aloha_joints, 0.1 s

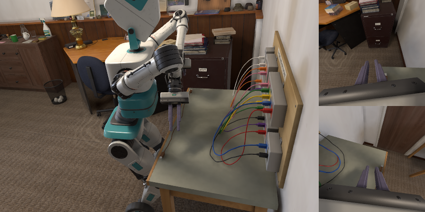R joints 129 28 -127 140 -73 97 6, 267 -295 118, -1 -67 -74, -100 1 0, 22. L joints 124 33 -124 140 -76 103 5, 271 306 118, 1 67 -74, 100 -1 0, 22. Torso joints 288. Base. Camera 382 -1152 769, -17 84 -52, 99 13 -11
[2.168, 0.577, -2.157, 2.448, -1.335, 1.789, 0.088, 0.17, 2.245, 0.486, -2.218, 2.435, -1.270, 1.688, 0.099, 0.17, 0.288, 0.000, 0.000, 0.000]

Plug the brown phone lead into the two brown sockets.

[2.168, 0.573, -2.154, 2.443, -1.331, 1.790, 0.086, 0.17, 2.247, 0.488, -2.219, 2.437, -1.271, 1.689, 0.098, 0.17, 0.288, 0.000, 0.000, -0.084]
